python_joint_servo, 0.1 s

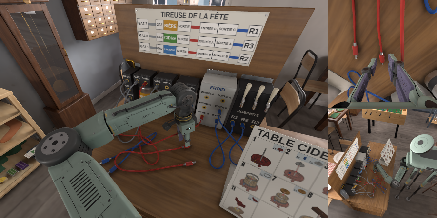R joints -78 91 80 121 -97 -90 6, 642 98 61, 9 -11 -99, 76 65 0, 30. Torso joints 600. Base. Camera 235 33 561, 72 30 -63, 38 -92 0
arm.servo_j([-1.356, 1.587, 1.399, 2.104, -1.693, -1.564, 0.108])
arm.gripper.move(0.030)
torso.move(0.600)
base.move(0.000, 0.000, 0.000)

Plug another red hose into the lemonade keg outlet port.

arm.servo_j([-1.315, 1.606, 1.440, 2.089, -1.678, -1.589, 0.038])
